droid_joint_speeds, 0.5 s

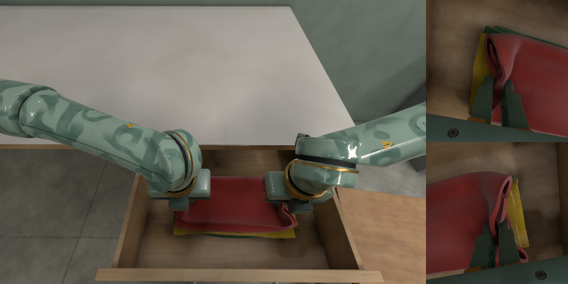R joints 117 40 -121 139 -134 82 -101, 385 -155 721, 7 0 -100, 0 -100 0, 6. L joints 103 23 -104 129 101 -98 138, 392 60 721, 9 0 -100, 0 -100 0, 12. Torso joints 144. Base. Head 0 54. Camera 235 0 1163, 58 0 -81, 0 -100 0

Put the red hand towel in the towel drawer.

[-0.01, 0.01, -0.01, 0.00, -0.01, -0.01, 0.00, 0.58, 0.01, -0.02, -0.01, -0.01, 0.02, -0.01, 0.01, 0.53, 0.000, 0.000, 0.000, 0.000, 0.00, 0.00]
